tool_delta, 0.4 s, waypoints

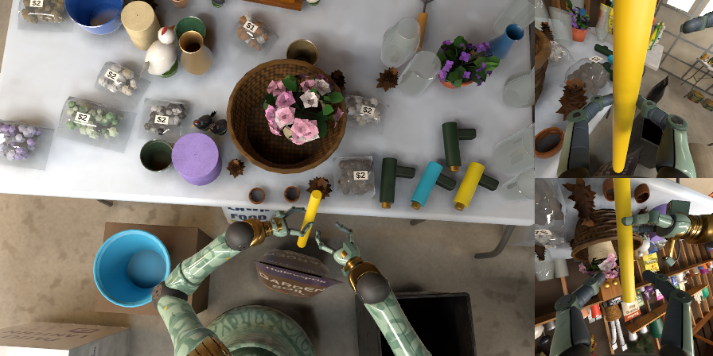R 140 1158 108, -45 50 74, -89 -18 -42, 37, tips 0 -24 97, 0 24 97. L 101 1236 144, 94 22 27, 32 -27 -91, 15, tips 0 14 94, 0 -12 95. Camera 1389, 0 98 19, 100 0 0

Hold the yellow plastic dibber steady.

R500500501500500500500t500500500i500500500 L499501500500500500485t500466476i500539450
